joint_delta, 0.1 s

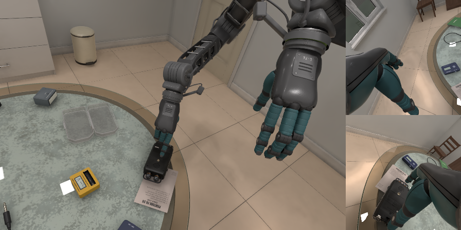R joints -33 23 4 117 -142 48 151, 334 -283 97, 1 0 -100, 88 47 1, 70, tips 16 -11 123, 15 103 124, 7 44 75, -10 40 66. L joints 103 3 -107 114 70 -97 138, 385 -59 379, 0 -1 -100, -89 -45 0, 96, tips 15 12 123, 21 -106 124, 4 -106 125, -13 -107 122. Torso joints 506. Camera 720 -44 620, -64 -39 -67, -63 76 16

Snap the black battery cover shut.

R464491529563498534507501t498499499i500502499m500500500r500500500 L500499500500500500500500
